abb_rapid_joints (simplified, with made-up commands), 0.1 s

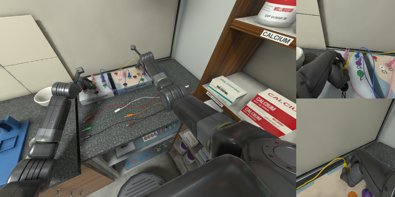R joints 64 4 -6 32 -4 -44 63, 790 -236 60, 47 39 -80, 68 -73 4, 2, tips 20 34 106, 19 57 108, 7 45 63, -10 43 56, -22 42 51. L joints 45 12 -28 76 21 -55 63, 677 80 65, 30 -60 -74, -92 -39 -5, 2, tips 17 -34 106, 20 -58 108, 6 -45 64, -10 -43 56, -22 -42 51. Torso joints 341. Base. Camera 72 -30 531, 61 -25 -75, -37 -93 1
T_ROB_R: MoveAbsJ [64.1,3.6,-6.1,32.5,-4.0,-44.0,63.4], v10, fine, tool0;
T_ROB_R: g_MoveTo 2.2;
T_ROB_R: Set_thumb [19.5,33.6,106.2];
T_ROB_R: Set_index [18.9,57.0,107.7];
T_ROB_R: Set_middle [6.7,44.6,63.0];
T_ROB_R: Set_ring [-10.0,42.9,56.1];
T_ROB_R: Set_little [-22.0,42.0,50.9];
T_ROB_L: MoveAbsJ [45.1,11.9,-28.3,75.7,21.5,-55.2,63.1], v10, fine, tool0;
T_ROB_L: g_MoveTo 1.8;
T_ROB_L: Set_thumb [16.8,-34.3,105.7];
T_ROB_L: Set_index [19.5,-57.6,108.1];
T_ROB_L: Set_middle [6.0,-44.8,63.8];
T_ROB_L: Set_ring [-10.4,-42.5,56.4];
T_ROB_L: Set_little [-21.7,-41.5,51.4];
Set_torso [341.2];
Set_base [0.0,0.0,0.0];

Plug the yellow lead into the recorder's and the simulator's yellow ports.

T_ROB_R: MoveAbsJ [64.0,3.6,-6.0,31.8,-4.0,-43.3,63.5], v50, fine, tool0;
T_ROB_R: g_MoveTo 0.0;
T_ROB_R: Set_thumb [19.6,50.1,96.2];
T_ROB_R: Set_index [21.4,41.1,98.6];
T_ROB_R: Set_middle [6.7,44.1,63.6];
T_ROB_R: Set_ring [-10.1,42.7,56.0];
T_ROB_R: Set_little [-21.6,42.0,50.8];
T_ROB_L: MoveAbsJ [44.9,11.8,-28.4,75.2,21.5,-54.8,63.0], v40, fine, tool0;
T_ROB_L: g_MoveTo 0.0;
T_ROB_L: Set_thumb [18.7,-51.3,96.7];
T_ROB_L: Set_index [21.5,-41.4,98.1];
T_ROB_L: Set_middle [6.0,-44.7,62.6];
T_ROB_L: Set_ring [-10.6,-42.8,56.1];
T_ROB_L: Set_little [-21.0,-40.7,51.2];
